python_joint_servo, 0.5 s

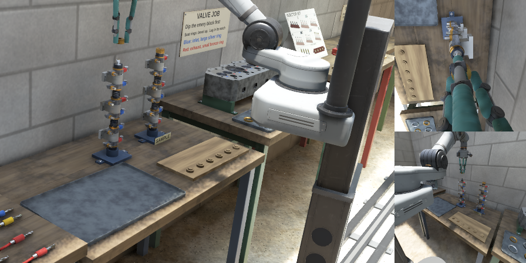R joints 20 -24 43 49 -34 106 -147, 666 -15 427, 1 0 -100, 88 47 0, 29. Torso joints 835. Base. Camera -172 1478 812, 31 -87 -37, -92 -38 12
arm.servo_j([0.341, -0.424, 0.758, 0.851, -0.588, 1.849, -2.565])
arm.gripper.move(0.029)
torso.move(0.835)
base.move(0.000, 0.000, 0.000)

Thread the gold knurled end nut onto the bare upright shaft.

arm.servo_j([0.390, -0.485, 0.760, 0.930, -0.531, 1.732, -2.497])
arm.gripper.move(0.021)
